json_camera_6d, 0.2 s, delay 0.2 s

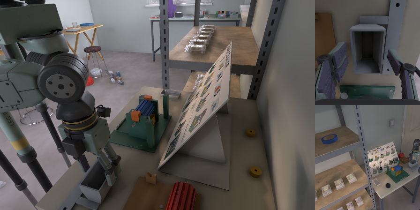R -144 159 438, 5 84 55, -95 -14 29, 72. Base. Camera 435, -5 -84 -54
{"arm": {"position": [-0.144, 0.159, 0.438], "rotation": [-0.321, 0.530, -0.785, -0.946, -0.138, 0.294], "gripper": 0.072}, "base": [0.000, 0.000, 0.000]}

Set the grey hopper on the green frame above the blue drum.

{"arm": {"position": [-0.143, 0.171, 0.447], "rotation": [-0.321, 0.530, -0.785, -0.946, -0.137, 0.295], "gripper": 0.072}, "base": [0.000, 0.000, 0.000]}
